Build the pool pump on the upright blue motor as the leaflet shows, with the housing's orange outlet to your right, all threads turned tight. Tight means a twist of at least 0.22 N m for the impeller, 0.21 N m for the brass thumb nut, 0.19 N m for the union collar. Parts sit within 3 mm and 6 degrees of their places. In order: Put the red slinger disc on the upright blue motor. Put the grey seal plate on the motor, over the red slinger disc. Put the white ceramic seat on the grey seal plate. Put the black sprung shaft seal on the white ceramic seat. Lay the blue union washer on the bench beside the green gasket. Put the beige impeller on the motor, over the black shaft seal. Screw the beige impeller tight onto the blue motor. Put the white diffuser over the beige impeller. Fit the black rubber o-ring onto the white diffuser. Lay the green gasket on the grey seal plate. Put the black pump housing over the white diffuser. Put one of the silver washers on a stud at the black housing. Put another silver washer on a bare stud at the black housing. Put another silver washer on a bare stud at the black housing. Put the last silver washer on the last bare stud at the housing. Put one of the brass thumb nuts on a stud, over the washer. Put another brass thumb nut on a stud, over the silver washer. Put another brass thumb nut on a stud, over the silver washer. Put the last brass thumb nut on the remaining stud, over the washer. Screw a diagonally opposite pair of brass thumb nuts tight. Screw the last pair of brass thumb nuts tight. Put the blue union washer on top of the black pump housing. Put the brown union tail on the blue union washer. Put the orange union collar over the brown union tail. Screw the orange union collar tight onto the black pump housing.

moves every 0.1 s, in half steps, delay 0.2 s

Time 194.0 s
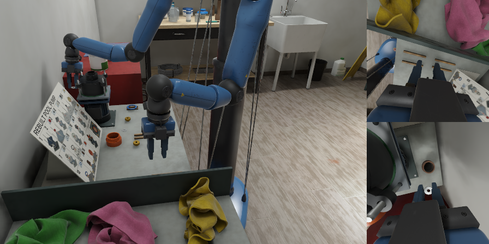C530 R358638583488598484402485486022e443595579 L479637432494600495405493471032e542602482

R505414410495502510500
R505426398495502512500
R504438392495502512500
R504444392495502510500
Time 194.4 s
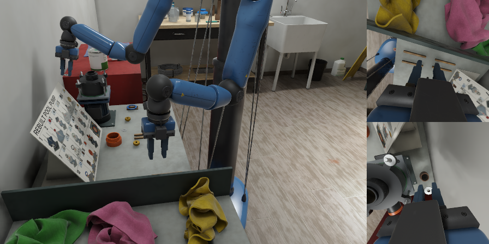C530 R359617566479596481404477487022e443596573 L479637432494600495405493471032e542602482

R507448396495500510500
R505454410496500508500
R504464430496500506500
R502478454498500504500
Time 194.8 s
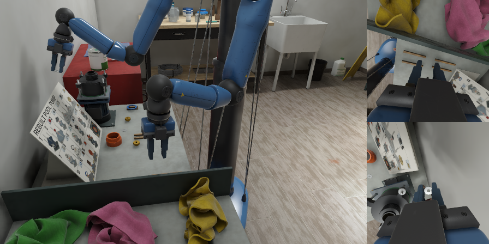C530 R360605542471593479406468489022e442595565 L479637432494600495405493471032e542602482

R501490480
hold
hold
hold
